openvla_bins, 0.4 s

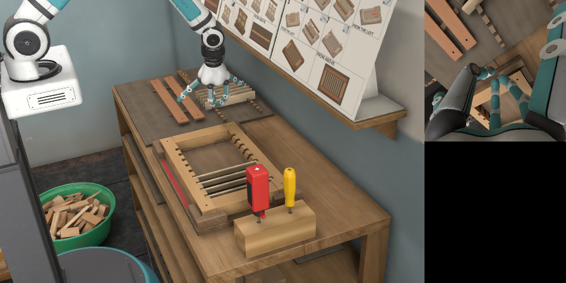R 10 -137 1746, 4 76 65, 35 60 -72, 13, tips 0 -15 146, 113 -37 129, 9 11 146, -8 12 146, -112 -36 129. Base. Camera 882, -8 -86 -50

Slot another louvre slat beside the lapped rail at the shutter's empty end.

128 88 205 115 130 124 22 128 128 128 128 128 128 128 128 128 128 128 128 128 128 128 128 128 128
